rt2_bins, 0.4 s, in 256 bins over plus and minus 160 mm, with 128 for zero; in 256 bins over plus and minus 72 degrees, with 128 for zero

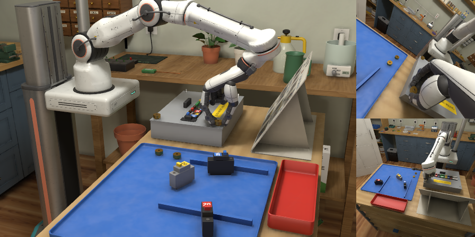R 638 -165 96, 0 0 -100, -100 4 0, 18, tips 22 47 176, 33 86 177, 9 86 177, -14 57 90, -30 56 81. Base. Camera 953 -1416 599, -32 88 -36, 94 34 -2

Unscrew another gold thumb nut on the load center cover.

0 127 128 128 128 128 204 250 128 128 128 128 128 128 128 128 128 128 129 123 128 129 124 128 128 128
